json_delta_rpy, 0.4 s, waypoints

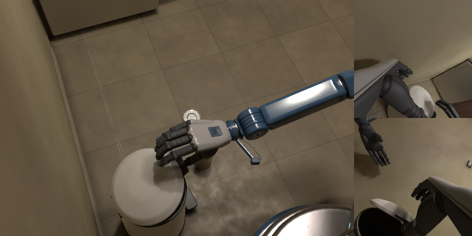R 628 -77 476, 57 55 -61, 43 43 79, 92, tips 21 9 177, 30 122 178, 6 122 178, -18 123 173, -39 126 155. L 549 233 624, 34 -88 -32, -86 -43 27, 136, tips 21 15 175, 30 -148 177, 6 -149 178, -18 -150 173, -40 -147 146. Camera 395 388 1734, 20 -43 -88, -90 -43 0

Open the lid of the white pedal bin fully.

{"right": {"position": {"x": 32.1, "y": 42.0, "z": 90.5}, "rotation": {"roll": 2.9, "pitch": -3.0, "yaw": -0.1}, "grip": 0.65, "thumb": {"thumb_x": 1.1, "thumb_y": 3.7, "thumb_z": 0.0}, "index": {"index_x": 0.0, "index_y": -0.2, "index_z": 0.0}, "middle": {"middle_x": 0.0, "middle_y": -0.3, "middle_z": 0.0}, "ring": {"ring_x": 0.0, "ring_y": -0.2, "ring_z": 0.0}, "little": {"little_x": -0.3, "little_y": 0.6, "little_z": 0.1}}, "left": {"position": {"x": 0.1, "y": -0.2, "z": -0.1}}}
